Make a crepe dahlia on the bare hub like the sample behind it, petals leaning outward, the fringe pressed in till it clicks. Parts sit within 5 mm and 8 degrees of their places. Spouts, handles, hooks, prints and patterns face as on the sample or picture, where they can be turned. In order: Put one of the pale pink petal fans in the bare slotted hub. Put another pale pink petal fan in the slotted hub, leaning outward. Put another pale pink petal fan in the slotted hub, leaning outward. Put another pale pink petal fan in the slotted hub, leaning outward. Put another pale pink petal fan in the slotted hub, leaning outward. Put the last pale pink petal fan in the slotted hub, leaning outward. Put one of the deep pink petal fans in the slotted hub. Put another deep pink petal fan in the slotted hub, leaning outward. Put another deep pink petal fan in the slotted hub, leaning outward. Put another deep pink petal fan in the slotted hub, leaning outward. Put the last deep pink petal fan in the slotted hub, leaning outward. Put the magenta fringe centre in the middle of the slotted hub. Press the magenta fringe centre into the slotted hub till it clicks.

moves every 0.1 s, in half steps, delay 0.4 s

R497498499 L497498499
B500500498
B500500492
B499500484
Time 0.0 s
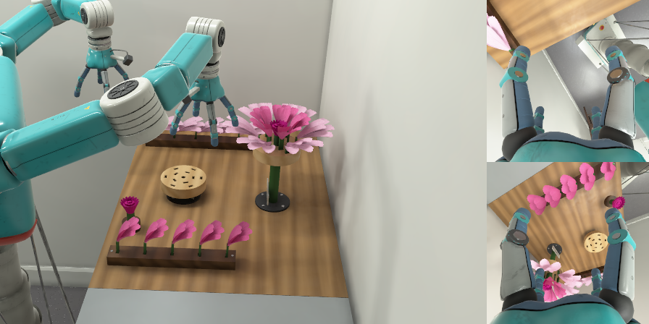C532 R484660540499600500466500594126t500427623i572500623m500572623r428500623e457618474 L410675618500600500535500406126t500573623i573500623m500427623r427500623e364634672

B499500475
R496494497 L498496496 B499499467
R499496498 B498498460
B498497454
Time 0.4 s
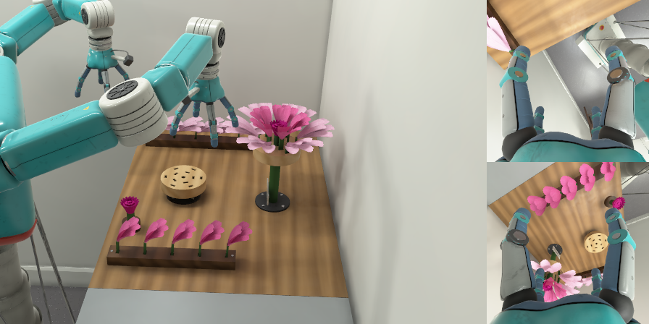C532 R484660537499600500468500595126t500427623i572500623m500572623r428500623e456618472 L412675617500600500532500405126t500573623i573500623m500427623r427500623e367634672

R499498498 B498495448
R501498497 B497494442
B497492435
R499498498 B497490429
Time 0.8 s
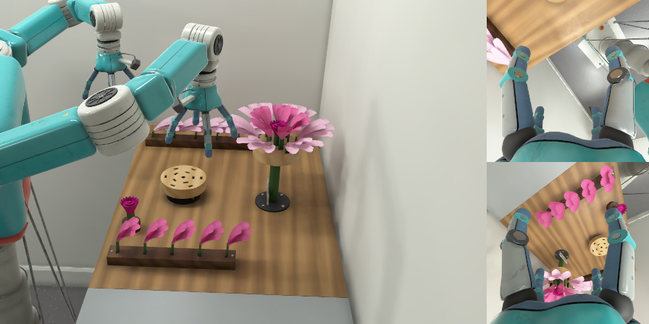C532 R482660521499600500480500598126t500427623i572500623m500572623r428500623e448618462 L421674609500600500520500402126t500573623i573500623m500427623r427500623e382634671

L503498496 B497488426
B496485423
B495483421
B495480419
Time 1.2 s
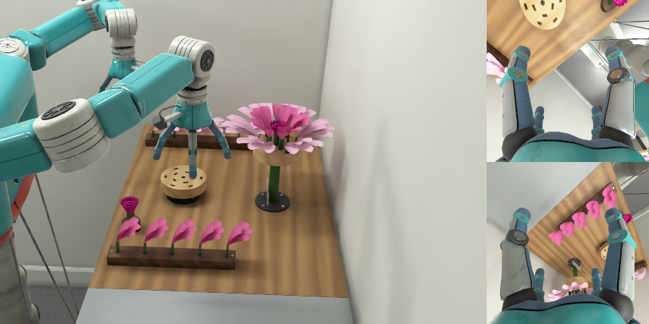C532 R478660501499600500497500600126t500427623i572500623m500572623r428500623e432618447 L432674598500600500504500400126t500573623i573500623m500427623r427500623e406634664

B496477413
B497475412
R501498497 B497472414
R498496501 B498469414
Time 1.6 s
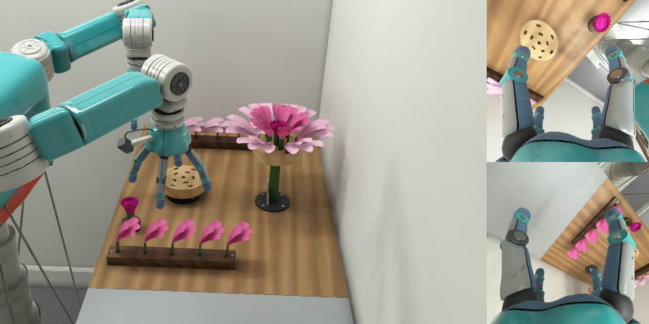C532 R464660473499600500522500598126t500427623i572500623m500572623r428500623e410618433 L445674578500600500479500402126t500573623i573500623m500427623r427500623e433634651

B500467411
L500498496 B502464413
B502462423
B503460440
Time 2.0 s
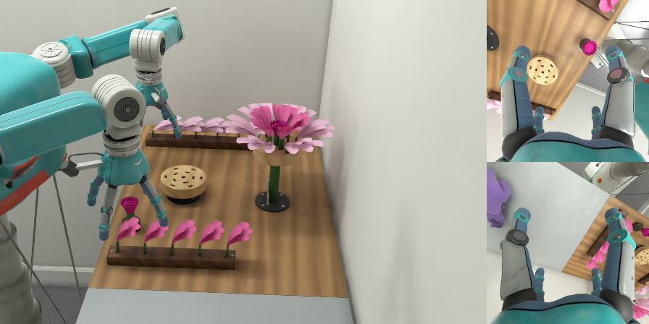C532 R446659450499600500545500590126t500427623i572500623m500572623r428500623e384618424 L452674557500600500456500410126t500573623i573500623m500427623r427500623e457634631

B505457439
B510456430
B505499528
R503510480 B502503586
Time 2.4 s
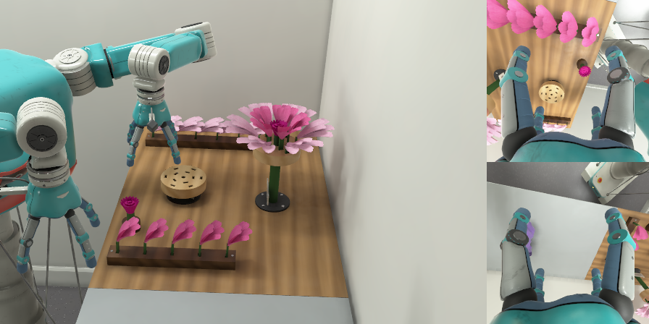C532 R427660435499600501561500580126t500427623i572500623m500572623r428500623e357618422 L454675539500600500440500420126t500573623i573500623m500427623r427500623e475634607

L509500522
hold
L484492499
hold
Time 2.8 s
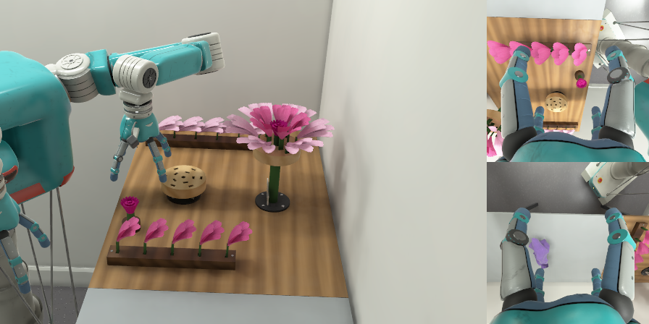C532 R419661423499600501567499575126t500427623i572500623m500572623r428500623e348619417 L453675526500600501434501425126t500573623i573500623m500427623r427500623e478634593

hold
hold
R500504487 L501498488
hold
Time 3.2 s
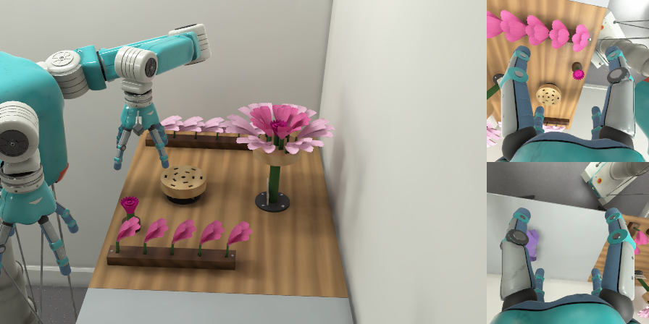C532 R424658435501600500558500581126t500427623i572500623m500572623r428500623e357618419 L448673540502600499442500419126t500573623i573500623m500427623r427500623e469634607

L493494508
R504498503
L503500496 B500500500
hold
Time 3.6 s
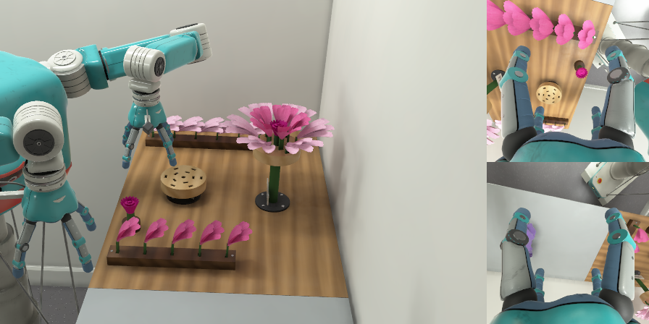C532 R428660433500600501558500581126t500427623i572500623m500572623r428500623e359618418 L451674538501600500442500418126t500573623i573500623m500427623r427500623e471634607

hold
hold
L499496503
L499496498 B496500502
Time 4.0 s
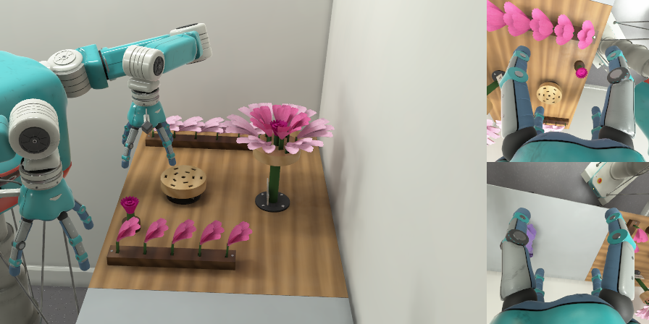C532 R429660433499600501558500581126t500427623i572500623m500572623r428500623e359618418 L452675537500600500442500418126t500573623i573500623m500427623r427500623e471634606

B486500502
B473500502
L490494507 B461498509
B451498511
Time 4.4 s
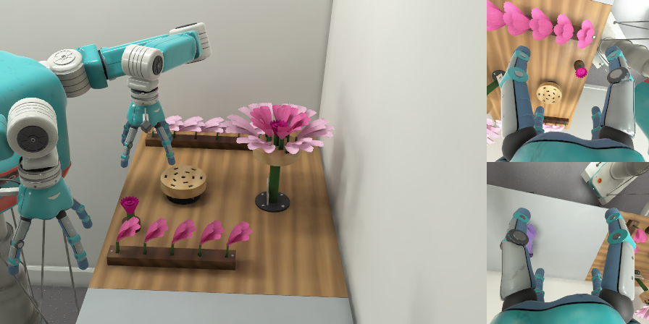C532 R428660433499600501558500581126t500427623i572500623m500572623r428500623e358618419 L452674538500600500442500418126t500573623i573500623m500427623r427500623e471634607

B444498509
B440497507
B440497507
B443498504
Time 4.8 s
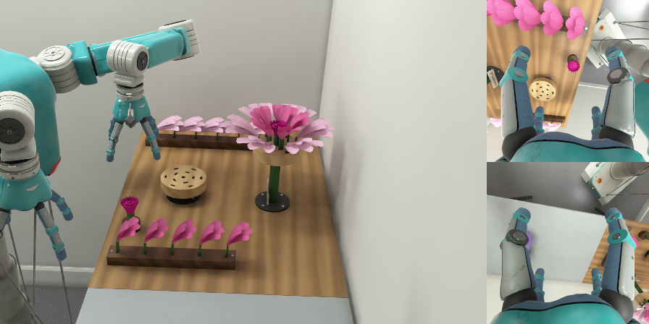C532 R414660443499600501559500581126t500427623i572500623m500572623r428500623e344618428 L438674547500600500441500419126t500573623i573500623m500427623r427500623e458634615

B451498503
B461498503
B473498502
B487498501
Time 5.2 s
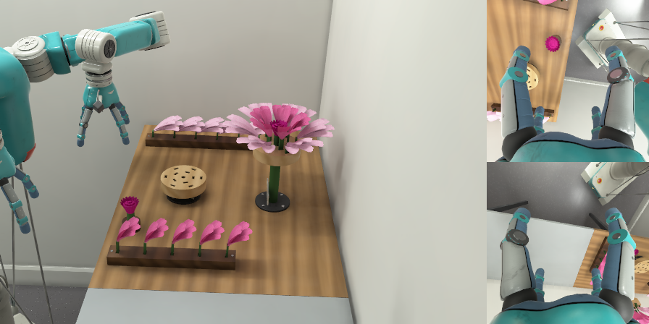C532 R394660458499600500558500581126t500427623i572500623m500572623r428500623e325618443 L417674563501600500442500418126t500573623i573500623m500427623r427500623e437634631

B497498508
B500498524
B500498541
R497494506 L495496507 B501500553
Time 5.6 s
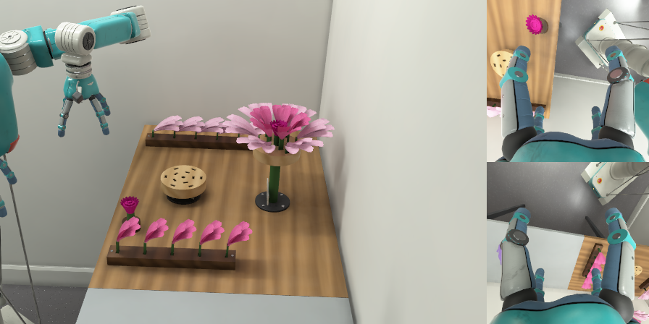C532 R385660466500600500558500581126t500427623i572500623m500572623r428500623e316618450 L408674570501600500443500418126t500573623i573500623m500427623r427500623e427634638

B501502558
R504500500 B501503559
B501505554
B501507539
